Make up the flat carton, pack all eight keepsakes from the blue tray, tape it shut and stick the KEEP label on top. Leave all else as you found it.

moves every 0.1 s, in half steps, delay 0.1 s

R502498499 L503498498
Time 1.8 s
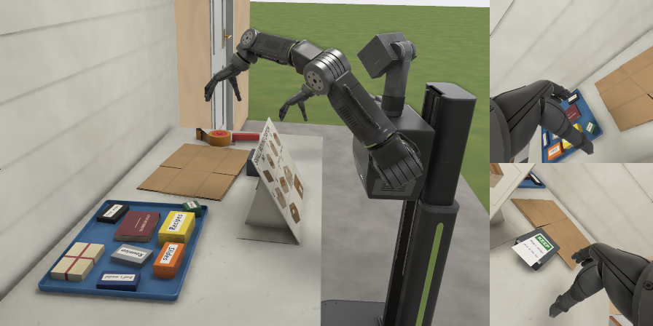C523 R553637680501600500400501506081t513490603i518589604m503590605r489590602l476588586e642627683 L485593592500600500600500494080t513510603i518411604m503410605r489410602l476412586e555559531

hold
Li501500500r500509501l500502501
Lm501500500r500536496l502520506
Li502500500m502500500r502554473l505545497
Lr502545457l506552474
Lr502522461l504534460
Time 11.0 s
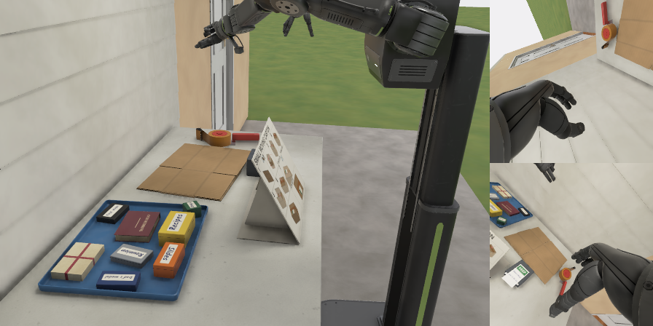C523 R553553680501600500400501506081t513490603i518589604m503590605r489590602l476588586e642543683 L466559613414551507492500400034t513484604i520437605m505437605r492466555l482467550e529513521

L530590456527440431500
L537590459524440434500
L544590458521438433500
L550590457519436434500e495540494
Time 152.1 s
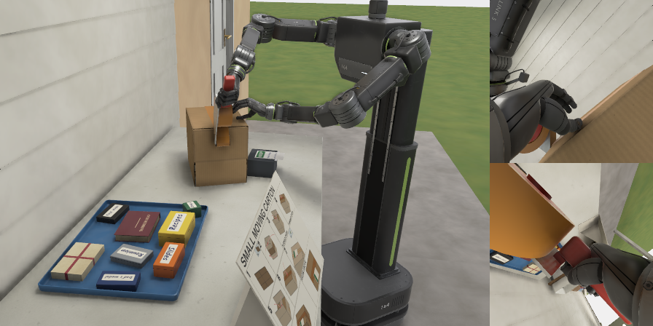C523 R477598595419529449556565448000t530554586i516527565m505525564r493522563l481525563e519550696 L494624651415553507553585496019t512476604i517444605m503444605r490444602l477442592e585600587

R509458464504500499500l500510473 Lt494520501
R506428478499500498500l500510474 L506498495
R503400498493500497500 L513484498t495521500
R498384521488498497500m500514483l500510473 L530472498t495520500
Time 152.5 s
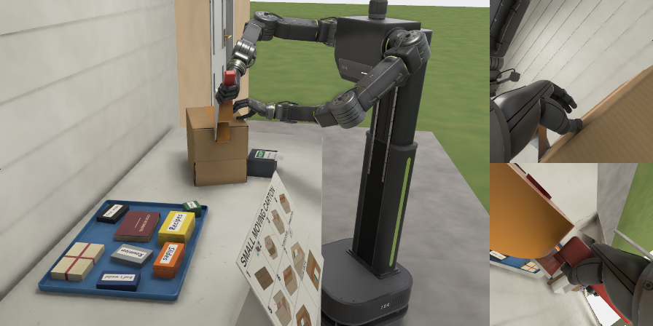C523 R477588590419529449556564447000t530554586i516527565m505525564r493522563l481525563e520546693 L495623651416553507553585496022t511479605i517444605m503444605r490444602l477442592e585600586

R495380541485498496500t498511493l500510474 L549464497
R491392566481500494500e492470582 L571462493t498511500e522494459
R486408589476500495500l499510473e493482603 L586466490t501501500e530494453
R480428606475500493500l500510474e495498617 L583472489t504487500e530496459
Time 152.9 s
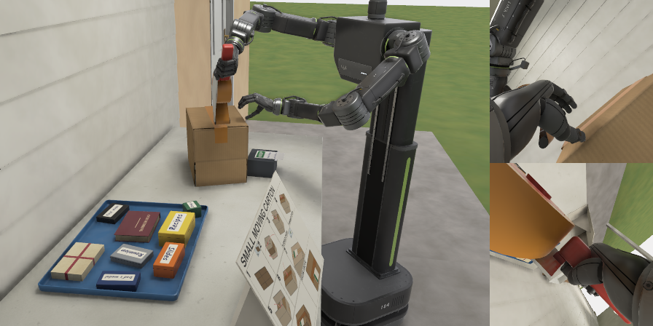C523 R476570599420525446558556440000t530553587i516527565m505525564r493522563l481525563e519540706 L505618649416553506553585496038t508495605i517444605m503444605r490444602l477442592e589599580

R479438611474500494500e501512618 L567482491t504483500e525500467
R481450600479500495500l500510473e504518598 L543488494t504486499
R485462578484500494500t497511491l499510474e507520579 L523494498
R491474549490500497500l500510474e506512545
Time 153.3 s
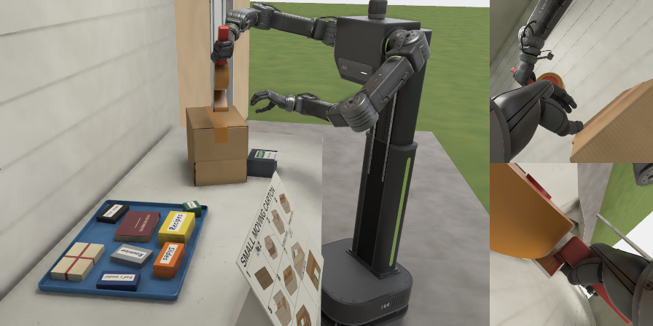C523 R472561616420520443559546433000t530553587i516527565m505525564r493522563l481525563e519542724 L513616648416553506553585496021t512478604i517444605m503444605r490444602l477442592e592599576

R498486524l499510473e502508520
Ri501510480l500510474e501504504 L505500496
hold
Rl500510473
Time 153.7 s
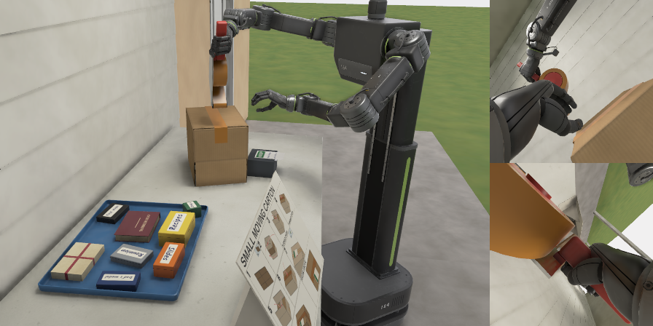C523 R471560618421518442559543432000t530553586i516527565m505525564r493522563l481525563e520543727 L513616648416553506553585496020t513477604i517444605m503444605r490444602l477442592e592599575

Rl500510474
hold
Rl499510473
R506500501l500510474 L503498500
R506500501502500499500 L501500502
Rt498511493l500510473
Rl500510474
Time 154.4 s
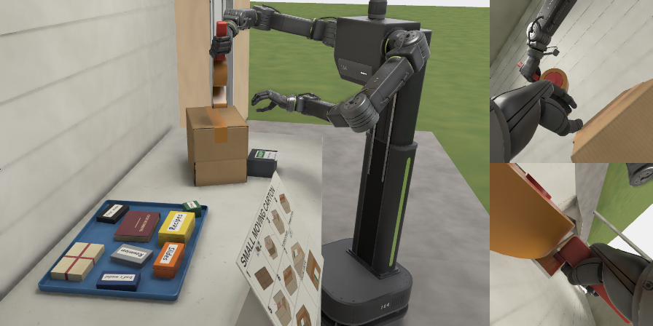C523 R471560619421518442559543432000t530554586i516527565m505525564r493522563l481525563e520543727 L513616648416553506553585496020t513477604i517444605m503444605r490444602l477442592e592599576

Rr498512477
Rt498511492l499510473 L504498499
Rl500510474
Rl499510474 B500502500
B501509496
Rr499512477 B502521491
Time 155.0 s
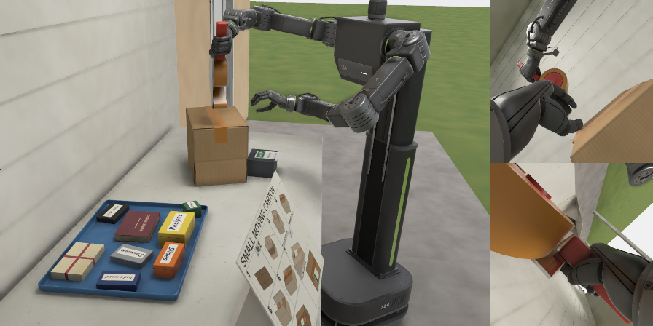C523 R471560619421518442560543432000t530553587i516527565m505525564r492522563l481525563e520543727 L513616648416553506553585496020t513477604i517444605m503444605r490444602l477442592e592599575

Rl500510474 B502535485
B503546481
B504555477
B504561474
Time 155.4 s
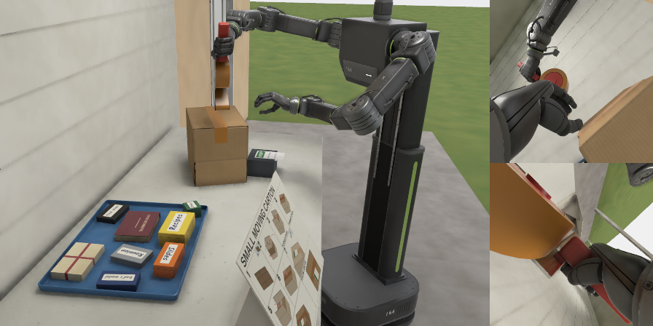C523 R475560611418518446556543429000t530553587i516527565m505525564r493522563l481525563e530543715 L518616639416553510553585493020t513477604i517444605m503444605r490444602l477442592e594599559

Rr500512477l500510473 B504564473
Rt498511491l500510474 B505562473
B505558475
B504552478
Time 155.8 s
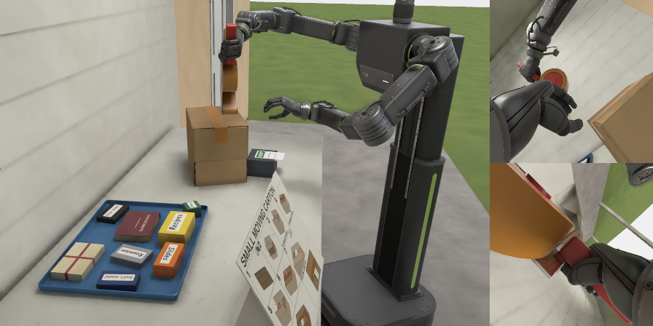C523 R480560600414518452551543426000t530553587i516527565m505525564r493522563l481525563e541543703 L525616625417553516552585490020t513477604i517444605m503444605r490444602l477442592e594599544

B503543482
B502531486
Rl500510473 B501518492
Rl500510474 B500491504
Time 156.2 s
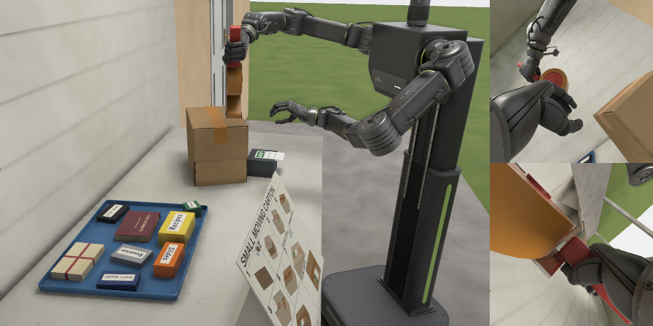C523 R483560590412519457547543423000t530554586i516527565m505525564r493522563l481525563e549543690 L529616613418553521552585487020t513477604i517444605m503444605r490444602l477442592e594599529

B500479509
Rt498511493l499510473 B500484508
Rl500510474
Rr499512476l499510474
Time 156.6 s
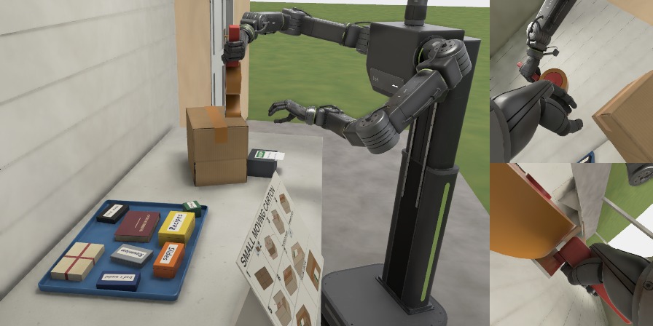C523 R481561597412518456548542423000t530553586i516527565m505525564r493522563l481524563e547543693 L527616619418554519552584487020t513477604i517444605m503444605r490444602l477442592e594599532

Rt498511492
hold
Rl500510474
Rl500510473
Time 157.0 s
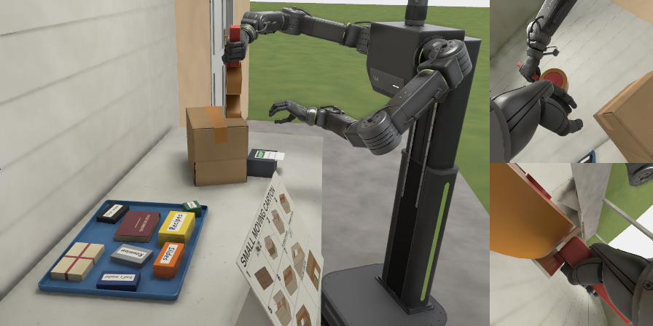C523 R482560592412519456548544424000t530553587i516527565m505525564r493522563l481524563e547543693 L528616614418553520552585488020t513477604i517444605m503444605r490444602l477442592e594599532

Rl501508474
hold
hold
hold
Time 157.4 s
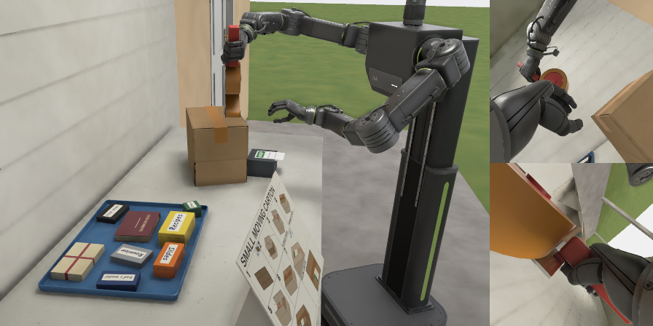C523 R482560594412518455548543423000t530553587i516527565m505525564r493522563l481525563e547543693 L528616616418553520552585487020t513477604i517444605m503444605r490444602l477442592e594599532

Rr498512477l500508474
hold
hold
hold
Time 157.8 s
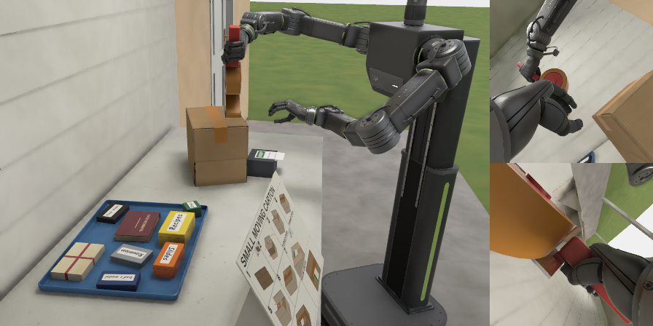C523 R482560594412518455548543424000t530553587i516527565m505525564r493522563l481524563e547543693 L528616616418553520552585488020t513477604i517444605m503444605r490444602l477442592e594599532

hold
Rr499512477
hold
R504498499500500500500i502509480l501509474
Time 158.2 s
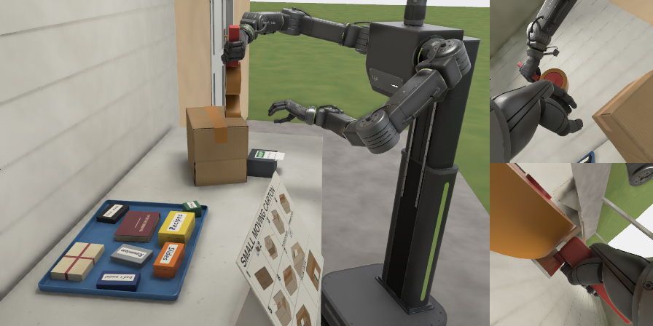C523 R482560594412518456548543424000t530553587i516527565m505525564r493522563l481524563e547543693 L528616616418553520552585488020t513477604i517444605m503444605r490444602l477442592e594599532

R504494499
R504492499t497511491
Rr499512477
Rm499514483
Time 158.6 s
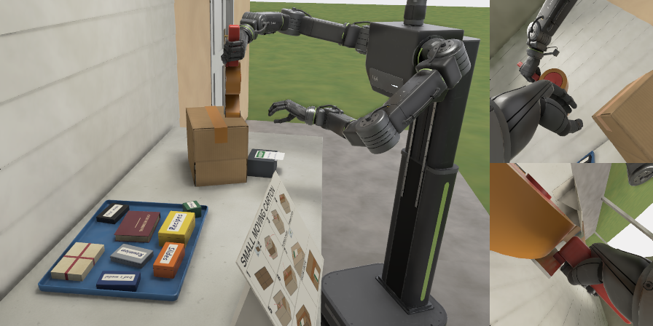C523 R482560594412518455548543423000t530554586i516527565m505525564r493522563l482525563e547543693 L528616616418553520552585488020t513477604i517444605m503444605r490444602l477442592e594599532

Rl500508473
Rt498511492r500512477l500508474
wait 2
Rt498511493i501510480 B500504499
B500513496
B500521493
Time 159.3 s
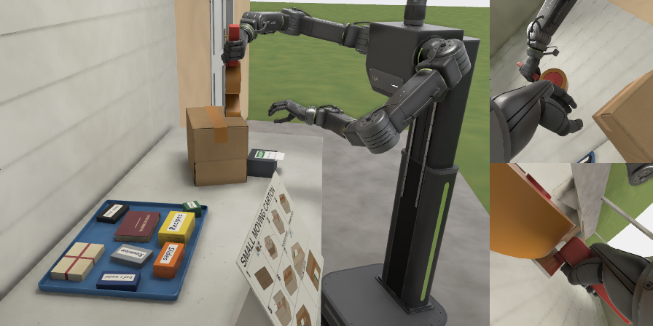C523 R482560594412518455548542423000t530553586i516527565m504525564r493522563l481524563e548543691 L528616616418554520552584487020t513477604i517444605m503444605r490444602l477442592e594599530

B501518494
R507498493500500500500r499512477 B500491503
R502500506 B500478507
Rm500514483 B500483506
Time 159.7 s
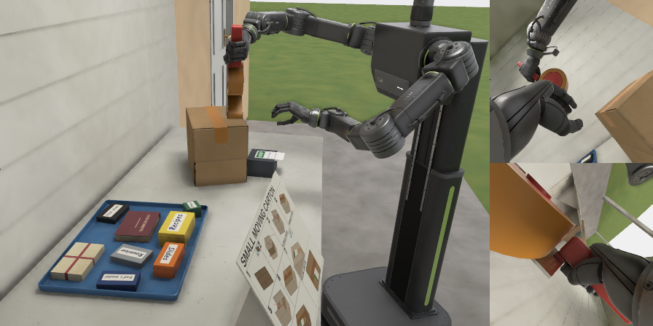C523 R484559586412518456547544423000t530553587i516527565m504525564r493522563l481524563e548544692 L530615610418553521552585489020t513477604i517444605m503444605r490444602l477442592e594599531

hold
hold
R514492465506500501500l501509474
R511494477t498511491
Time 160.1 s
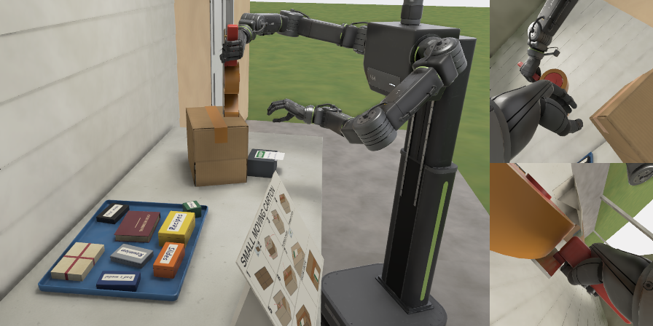C523 R481560597412517455548541422000t530553587i516527565m505525564r493522563l481524563e547544693 L527616618418554519552584487020t513477604i517444605m503444605r490444602l477442592e594599531

hold
hold
hold
Rl500508473
